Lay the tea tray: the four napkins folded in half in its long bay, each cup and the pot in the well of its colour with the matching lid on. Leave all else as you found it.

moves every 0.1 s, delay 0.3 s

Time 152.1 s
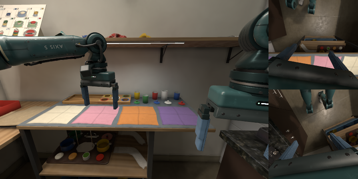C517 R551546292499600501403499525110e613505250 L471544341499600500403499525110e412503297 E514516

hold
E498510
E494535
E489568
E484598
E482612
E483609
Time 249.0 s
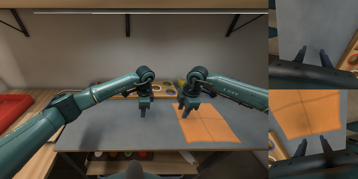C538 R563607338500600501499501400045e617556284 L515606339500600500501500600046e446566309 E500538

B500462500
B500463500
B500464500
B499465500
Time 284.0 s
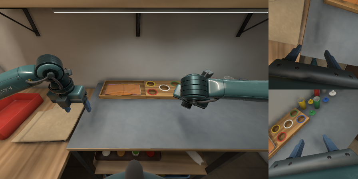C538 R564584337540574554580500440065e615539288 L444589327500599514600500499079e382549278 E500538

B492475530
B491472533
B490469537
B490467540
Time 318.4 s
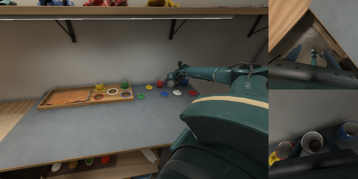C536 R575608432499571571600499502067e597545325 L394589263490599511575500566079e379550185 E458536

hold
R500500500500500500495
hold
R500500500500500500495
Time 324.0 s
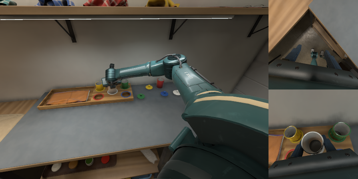C536 R461603406478571567595500532058e543544348 L394589263490599511575500566079e379550185 E458536

R500505500
R500504500
R501504500
R500505500
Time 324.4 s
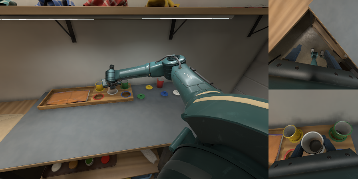C536 R461605405478571567595500532058e543545348 L394589263491599511575500566079e379550185 E458536

R500505500
hold
hold
R500503500500500500516
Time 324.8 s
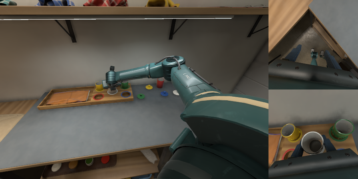C536 R461607406478570567595500531058e543546348 L394589263490599511575500566079e379550185 E458536

hold
hold
hold
hold
hold
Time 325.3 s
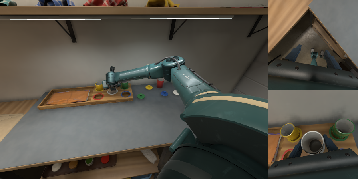C536 R461607406478570567595500531074e543546348 L394589263491599511575500566079e379550185 E458536

R502493493
R505484485
R508474477
R511470474
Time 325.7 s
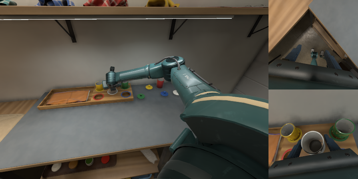C536 R461607405478570567595500531074e543546348 L394589263491599511575500566079e379550185 E458536

R522477483499501500500
R535487496499502500500
R544495504499504500500
R547499507500504500500
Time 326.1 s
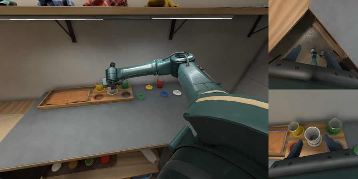C536 R468595395478570568595500531074e553541348 L394589263491599511575500566079e379550185 E458536

R547500509500504500500
R547500509500504499500
R547500509500504499500
R547500509499505500500
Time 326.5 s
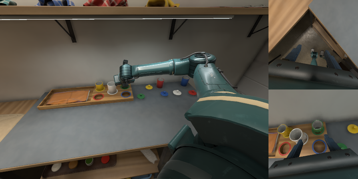C536 R488594398481570569597500526074e570542343 L394589263491599511575500566079e379550185 E458536

R547501509499505500500
R547501509500504500500
R547502511500504500500
R547503514500504500500
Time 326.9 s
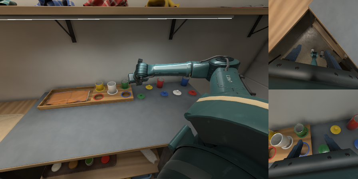C536 R509594402487571569598500519074e585543335 L394589263491599511575500566079e379550185 E458536

R545504516500504500500
R544506517500505500500
R544507519500505500500
R542507519500504500500
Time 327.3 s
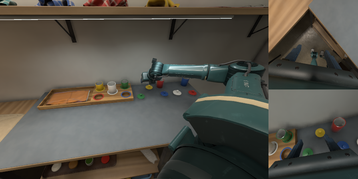C536 R529595408490571570599500513074e596544326 L394589263491599511575500566079e379550185 E458536

R535507516500503499500
R528506513500503499500
R520504510500502500500
R514503507500502500500
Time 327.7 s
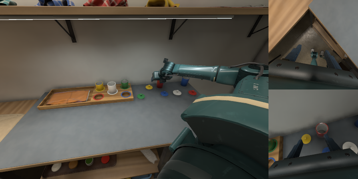C536 R547598416495571570600500507074e600544322 L394589263490599511575500566079e379550185 E458536

R507501504
R502500501
hold
hold
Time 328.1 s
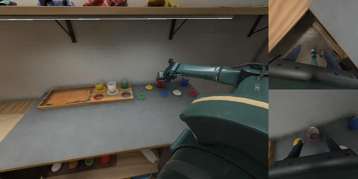C536 R554600419497571570600500504074e600544322 L394589263490599511575500566079e379550185 E458536

R499504503
R499508506
R498512510
R497515513
R498516514
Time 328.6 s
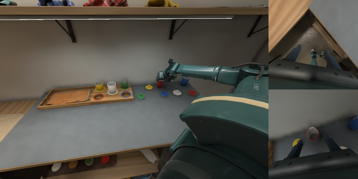C536 R554601421497571570600500504074e599544323 L394589263490599511575500566079e379550185 E458536

R499515514
R499513513
R499510510
R500507507
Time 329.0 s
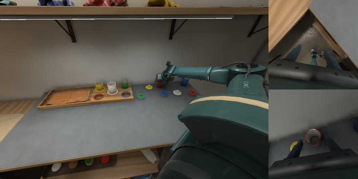C536 R553608427497571570600500504074e594545328 L394589263490599511575500566079e379550185 E458536

R500504505
R500502503
hold
hold
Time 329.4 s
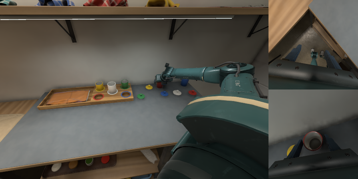C536 R553611430497571570600500504074e591546331 L394589263490599511575500566079e379550185 E458536

hold
R500500500500500500495
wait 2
R500500500500500500495
hold
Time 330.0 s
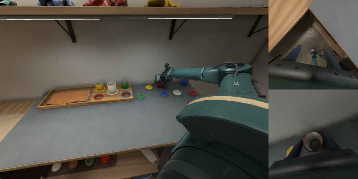C536 R553612430497571570600500504070e590546331 L394589263491599511575500566079e379550185 E458536

R500500500500500500495
hold
R500500500500500500495
hold
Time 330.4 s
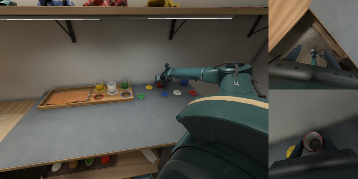C536 R553612430497571570600500504060e590546331 L394589263490599511575500566079e379550185 E458536

R499500500500500501495
hold
R500500500500500500495
hold
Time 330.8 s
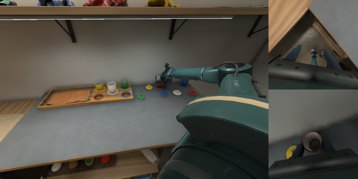C536 R553612430497571570600500504054e590546331 L394589263490599511575500566079e379550185 E458536

hold
R500490499
R500479497
R498471489500499500500
R494470480500498500500
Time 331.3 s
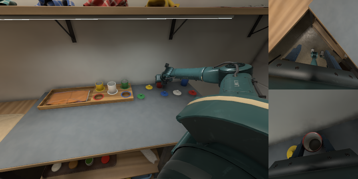C536 R553610430497571570600500504054e591546330 L394589262491599511575500566079e379550185 E458536

R486476471500497500500
R479485465500496500500
R473493465500496500500
R469497467500496500500
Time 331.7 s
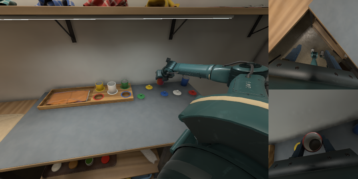C536 R551599424495571570600500506054e596544326 L394589263490599511575500566079e379550185 E458536

R465498469500496500500
R463499472500496500500
R461500474500496500500
R460500475500496500500
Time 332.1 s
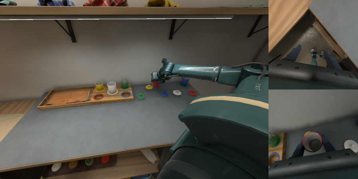C536 R536596407491571570599500513054e600544322 L394589263490599511575500566079e379550185 E458536

R459500478500496500500
R458500480500496500500
R457500481500496500500e477500520
R456500483500496500500e473499521
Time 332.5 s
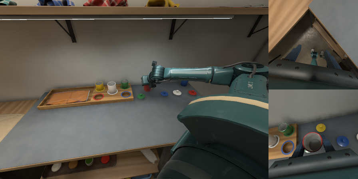C536 R519596396487570570598500519054e594544328 L394589263490599511575500566079e379550185 E458536

R456499487500496501500e469498522
R455500490500496500500e466500520
R454499492500495500500e463500519
R454501492500495500500
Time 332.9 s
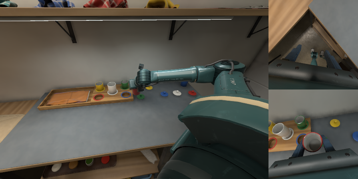C536 R502597389483571569597500524054e586545334 L394590263490599511575500566079e379550185 E458536

R454500493500495500500
R454501493500495500500
R454501493500496501500
R454502492500496501500
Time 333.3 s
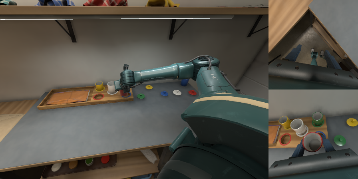C536 R479596385478571567595499532054e566545344 L394589263490599511575500566079e379550185 E458536

R454502492500495500500
R454502495500496500500e460499503
R457503504500497500500
R462504514501498500500
